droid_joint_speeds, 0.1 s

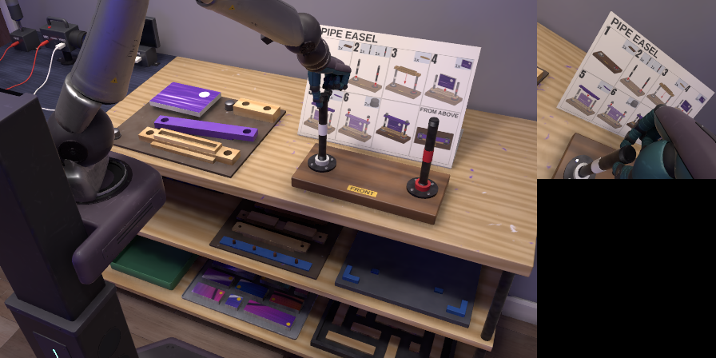R joints 63 30 28 101 13 20 -42, 505 -296 217, 0 0 -100, 98 -20 0, 8, tips 15 31 124, 16 62 126, 7 45 63, -10 43 56, -22 41 51. Torso joints 756. Base. Camera -499 -653 847, 69 35 -63, 42 -91 -4

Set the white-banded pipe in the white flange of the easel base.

[0.00, 0.00, 0.00, 0.00, 0.00, 0.00, 0.00, 0.85, -0.030, 0.001, 0.001, 0.030, -0.004, 0.001, 0.000, 0.000, 0.009, 0.000, -0.007, 0.010, 0.004, -0.006, 0.009, 0.000, 0.000, 0.000, 0.00]
